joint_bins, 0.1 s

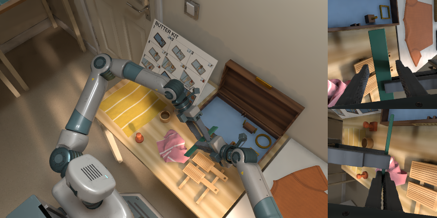R joints 131 51 -117 115 -35 50 -135, 510 -107 157, 0 71 -70, -1 -70 -71, 5. L joints 110 27 -91 104 -59 50 -107, 552 -97 153, 0 -70 -71, 0 -71 70, 60. Torso joints 454. Base. Camera 74 -357 1259, 36 38 -85, 70 -71 -2

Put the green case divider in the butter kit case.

128 128 128 128 128 128 128 0 128 129 129 128 129 129 128 119 128 128 128 128
